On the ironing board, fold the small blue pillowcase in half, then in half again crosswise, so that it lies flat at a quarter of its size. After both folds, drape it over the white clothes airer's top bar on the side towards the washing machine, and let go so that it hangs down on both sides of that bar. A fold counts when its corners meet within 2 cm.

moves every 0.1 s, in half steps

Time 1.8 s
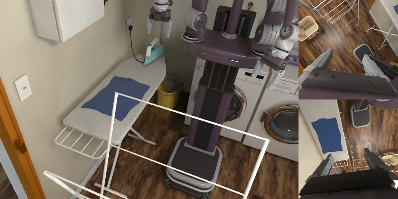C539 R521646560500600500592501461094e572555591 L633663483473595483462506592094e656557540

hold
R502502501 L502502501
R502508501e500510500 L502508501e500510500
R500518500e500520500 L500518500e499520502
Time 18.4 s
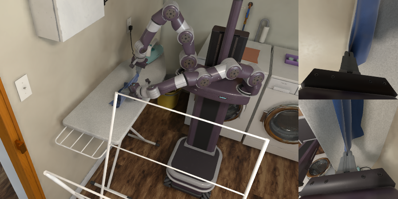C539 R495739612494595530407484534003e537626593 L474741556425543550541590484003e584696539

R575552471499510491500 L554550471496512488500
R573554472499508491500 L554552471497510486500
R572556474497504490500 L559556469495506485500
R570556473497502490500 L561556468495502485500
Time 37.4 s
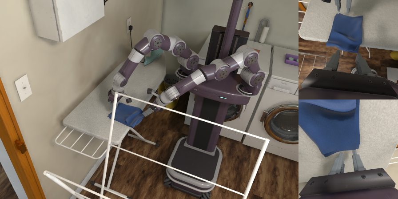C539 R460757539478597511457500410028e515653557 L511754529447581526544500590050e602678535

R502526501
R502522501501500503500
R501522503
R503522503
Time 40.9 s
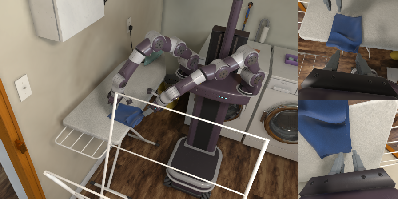C539 R461755528479597509461501408028e517654553 L511754529447581526544500590050e602679534

R496538466504500512500
R498528478501498509500
R499520487502498507500
R500520494
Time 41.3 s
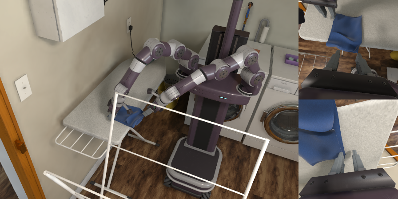C539 R460762522472595512462500408028e516660547 L511754529447581526544500590050e602678535

R501520496
R503522499
R502520501
R501510503
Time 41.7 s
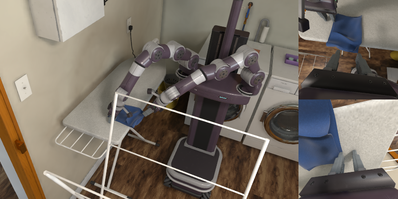C539 R460767522472595512462500408028e515664546 L511754529447581526544500590050e602678535

hold
hold
hold
R507504494500498500500
R511506487499494502500
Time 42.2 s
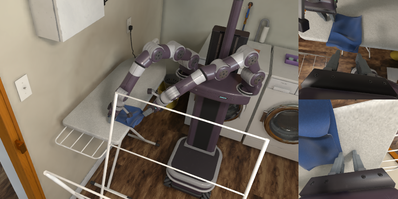C539 R460767521472595512462501407028e515664546 L511754529447581526544500590050e602679534

R515506484499492502500
R516502487498492499500
R512486490
R505466498
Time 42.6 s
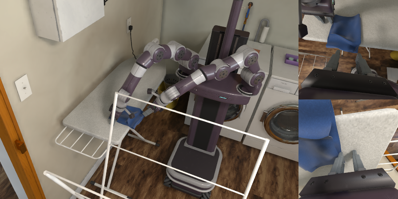C539 R462766518471595511467501406028e517663545 L511754529447581526544500590050e602679534

R500440511497502497500
R500428528495504490500
R500432545493506485500
R498444557493508480500
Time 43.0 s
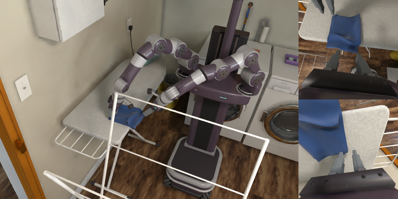C539 R462755522476597509465500406028e518654551 L511754529447581526544500590050e602678535

R496458550494506483500
R497470535496504488500
R502482518498502493500
hold
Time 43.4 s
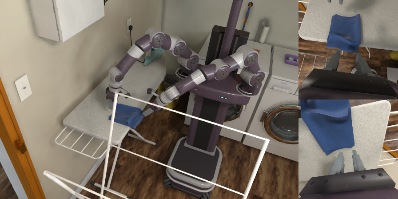C539 R461747531487599505462500408028e517650558 L511754529447581526544500590050e602679534

hold
hold
hold
L504500500497502501500
L508504495489508500500
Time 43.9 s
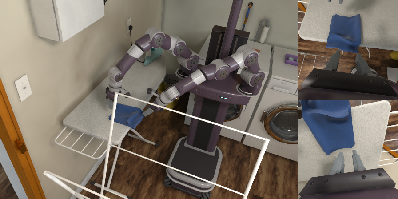C539 R461747531487599505462500408028e517650558 L511754529447581526544500590050e602679535

L513510488477516498500
L518514481467524498500
L521516474456534498500
L524516466448544497500
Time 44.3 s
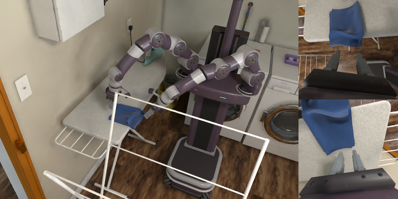C539 R461747531487599505462500408028e517650558 L514757525452586515560520578050e602678536

L524516460438552496500
L520510454429562495500
L514500452423572494500
L510492452420580491500
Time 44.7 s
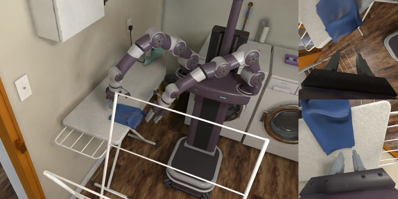C539 R461747531487599506462500408028e517650558 L518760515456590491586544525050e603676538

Re500502500 L499484457416584490500e501490513
L484480462417586494500e500494511
Re497502501 L464492471434574511500e494504498
L453516482472544534500e490522481
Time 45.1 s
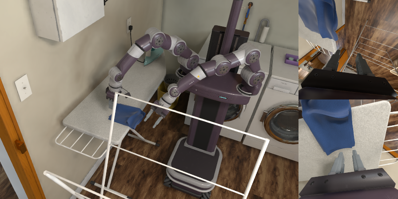C539 R461747531487599505462500408028e517650558 L514757507445579472578536449050e603675539

Re498504499 L457536494514516548500e485534466
L470536506539504549500e489540462
Re499502502 L483528517546506547500e490540460
L494518534548514544500e491536462
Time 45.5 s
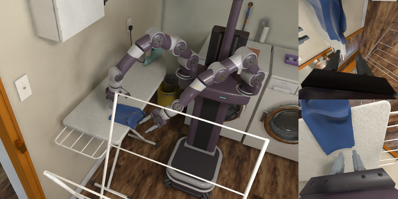C539 R461747531487599505462500408028e517650558 L506765508420559491556569453050e600682531

Re496504499 L503506544546520537500e488532463
L512500552544524532500e491530467
Re498504499 L521498553541524526500e490528470
L527494549537522520500e493526474
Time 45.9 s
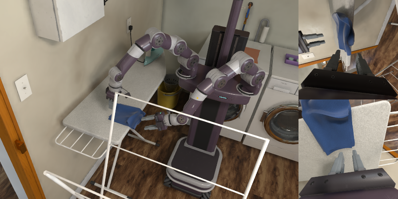C539 R461747531487599505462500408028e517650558 L508765518409537520531591472050e598688525

L529492543535520515500e496524477
L526490533529516513500e496522481
L523492524522512509500e497518486
L516492515515508506500e499512491
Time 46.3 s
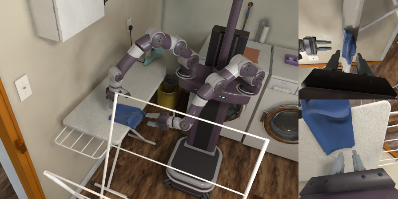C539 R461747531487599505462500408028e517650558 L513764526410523537520597489050e598692521

Le500508496
L504498501502502501500
hold
hold
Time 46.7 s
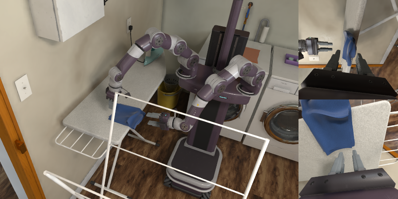C539 R461747531487599505462500408028e517650558 L514764526411521540519598492050e598692521

R504488500499490504504 L499502502499500502540
R505478498498480506510 L497508503499500502540
R507470494495472509500 L494510504500500500526
R509468493495466509505 L492512505
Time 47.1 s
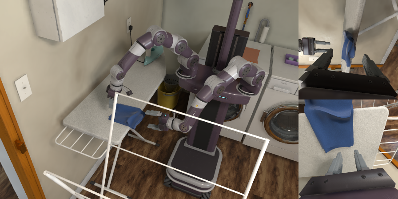C539 R462744530483599502474497403038e519646559 L512765527411521540519598492092e597695521

R509466493496464511500 L486510508
R507468492496464511505 L481508510
R507468492495464509500 L474504512
R507468494495464509506 L470500512
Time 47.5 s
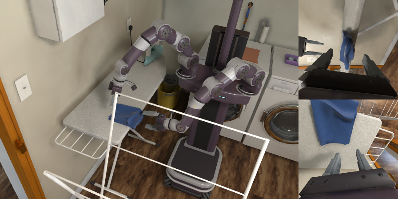C539 R463737528477597492502493400048e524640562 L508768529411521540519598492092e595698522

R507466494496464511500 L469498514
R509468493496464511505 L470498517
R509468493495464509500 L473496513
R509470493495464509505 L479496511
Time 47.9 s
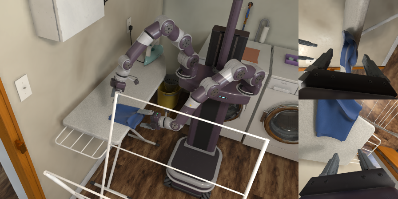C539 R464731527473595482529490405059e528635566 L501768531411521540519598492092e592701525

R509470493496464511500 L483496511
R509470493496464511505 L486498508499498502482
R509470493495464509500
R510468491495464509505 L501498503500500500471
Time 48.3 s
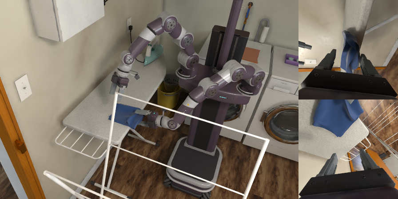C539 R466725525472592472551490415069e532632569 L497768533410520539519598491074e591703526

R510468491496464509500
R511468493496464511505 L502496501500500500482
R511468493494464511500
R511468493495464509506 L502496501500500500490
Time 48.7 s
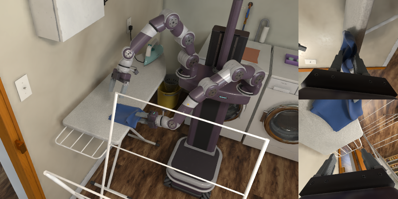C539 R468718523475588460575492435079e534630572 L497768533410521539519598492035e591703526

R512466492496464509500 L504498501500500500482
R512468492496464511505 L504498501500500500490
R514468492494464511500 L502498501500500500491
R514466492495464509504 L502496501499500502491
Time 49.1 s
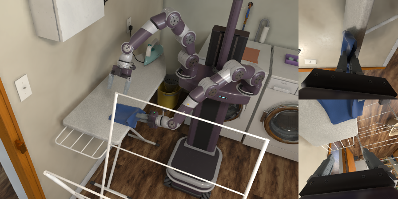C539 R469712521479585452589496454090e536628575 L497768533410521539519598492014e591702526

R511470493495468509500 L504498501499500502493
R510476495497476507500 L504498501500500500493
R507484498499486504500 L502498501500500500494
hold
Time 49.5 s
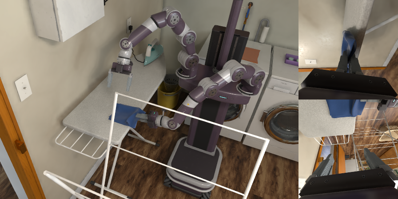C539 R471707520486583446597500475094e536628576 L497768533410520539519598492012e591703526

hold
hold
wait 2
R504496501 L504494501
R504490501e498492499 L504488501e500490500
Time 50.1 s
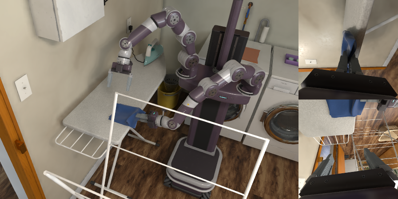C539 R471707520486583446597500475094e536628576 L497767533410520539518598491012e591702526

R504478501e498482499 L502480501e500482500
R502468501e496472499 L502470501e500474500
R502460501e496464499 L504462501e500464500
R504452501e498458499 L504452501e500454500
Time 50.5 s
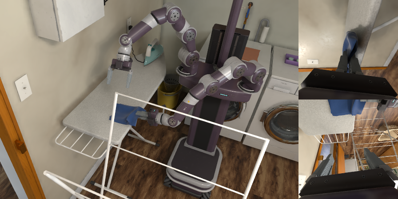C539 R471700520486583446597500475094e536622576 L497761533410520539519598491012e591696526

R504444501e502456501 L502444501e500448500
R504448501e500458500 L504446501e500450500
R504454501e498458499 L504452501e500456500
R504458501e496458499 L502456501e500462500
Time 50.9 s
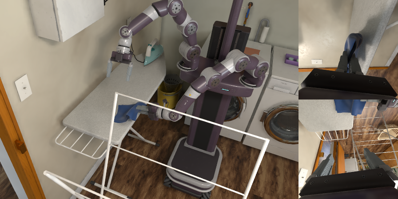C539 R471690520486583446597500475094e537612576 L498750533410520539519598491012e591685526

R502454501e498458499 L502454501e500458500
R504456501e498460499 L502456501e500458500
R504458501e498460499 L502458501e500462500
R504458501e496460499 L504458501e500462500
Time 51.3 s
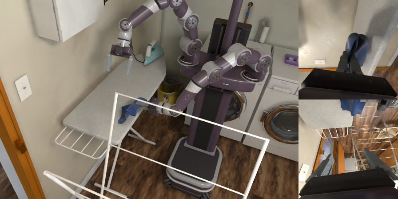C539 R471681520486583446597500475094e537603576 L497742533410520539519598491012e591677526

R504454501e498458499 L504454501e500458500
R504454501e498458499 L502452501e500456500
R504456501e496460499 L502456501e500460500
R504456501e496460499 L504458501e500460500
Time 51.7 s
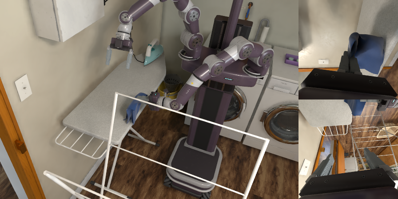C539 R471671520486583446597500475094e537594576 L497732533410520539519598491007e591667526

R504456501e498460499 L504458501e500460500
R504456501e498460499 L502454501e500460500
R504458501e496460499 L501456503e500460500
R504456501e496460499 L503456503e500460500
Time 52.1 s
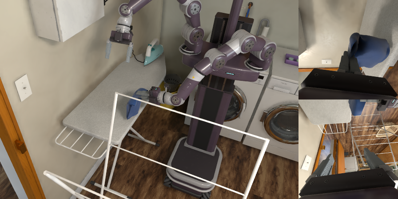C539 R471662520486583446597500475094e537585576 L497723533410520539519598491007e591658526

R502456501e496460499 L504458501e500460500
R502454501e498460499 L504454501e500458500
R504458501e498460499 L504458501e500460500
R506460502e496460499 L504460501e500464500
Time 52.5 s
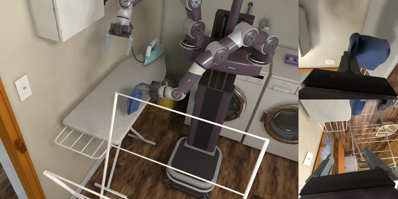C539 R471653520486583446597500475094e537576576 L497714533410520539519598491007e591649526

R504466501e494462498 L504466501e500470500
R504474501e494470498 L502474501e500478500
R504484501e496484499 L502484501
hold
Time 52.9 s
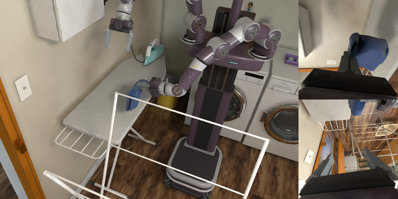C539 R471648520486583446597500475094e536569576 L497709533410521539519598491007e591644526

hold
hold
hold
hold
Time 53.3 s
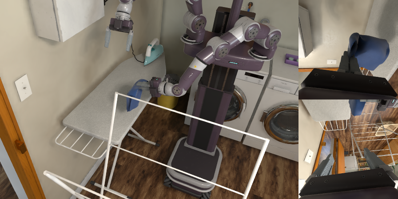C539 R471648520486583446597500475094e536569576 L497709533410520539519598491007e591644526

hold
hold
hold
hold
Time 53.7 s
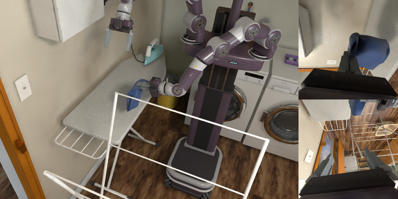C539 R471648520486583446597500475094e536569576 L497709533410520539519598491007e591644526

hold
hold
hold
hold
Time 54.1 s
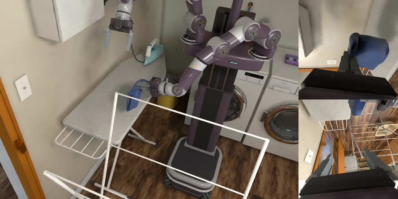C539 R471648520486583446597500475094e536569576 L497709533410520539519598491007e591644526

hold
hold
hold
hold
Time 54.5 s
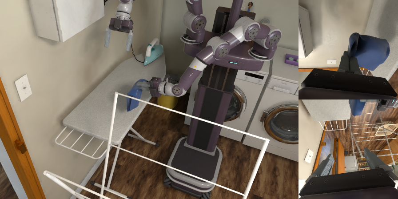C539 R471648520486583446597500475094e536569576 L497709533410520539519598491007e591644526

hold
hold
hold
hold
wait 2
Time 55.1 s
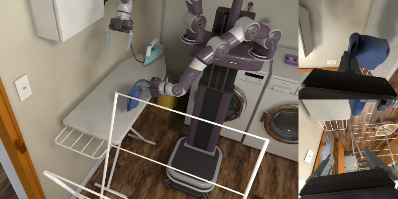C539 R471648520486583446597500475094e536569576 L497709533410520539519598491007e591644526

L514478497500496500500
L525456490500490500500
L537432482501486503500
L545418478501482503500
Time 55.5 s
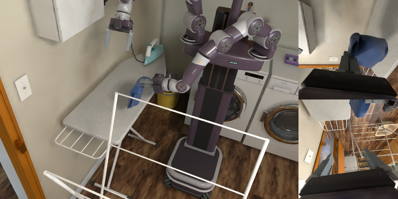C539 R471648520486583446597500475094e536569576 L501701531408520533519598493007e594633527

R504496501 L549408473501480503500
L553406469500478504500
L554408465500476504500
L554410460500474504500
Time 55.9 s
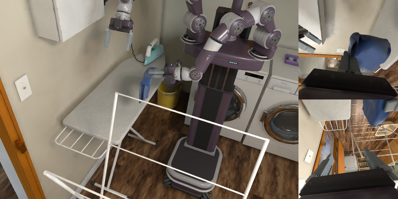C539 R471648520486583446597500475094e536569576 L512682524403518518517598496007e602613528

L554410459500472504500
L555412457500472504500
L556414455500472506500
R504496500 L559412452500470506500
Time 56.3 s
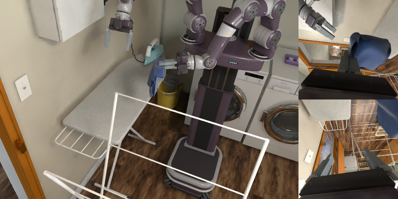C539 R471648520486583446597500475094e536569576 L523663514401515497515599499007e614596532

R507494492497498501500 L560414450500470504500
R510490485496496500500 L558414447500468504500
R514488475496492500500 L558416443500466506500
R515486467495490502500e498504495 L559420439500466506500e548444520
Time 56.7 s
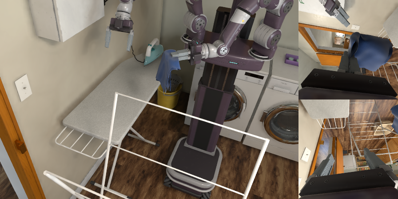C539 R473647516488582444598500478094e536569575 L535646503404511475511599502007e628583537

R517484460493488502500e500504489 L561426435499464504500e536442513
R519482456491488501500e498502489 L559430430499464504500
R520480452491486501500 L556436425499464504500
R521478450491486501500 L557444423499462504500
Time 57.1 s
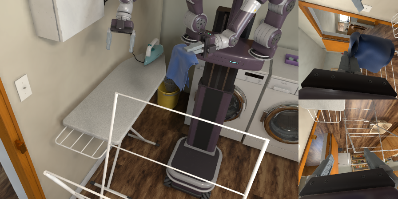C539 R476643507493578438599499487094e536570572 L547631488413509451508600504007e636573540

R523478451491486501500 L552452424499462504500
R520480452489486502500 L551458421498462506500
R520480454489486500500 L550464418499462504500
R518480458491488501500 L548468418497462503500
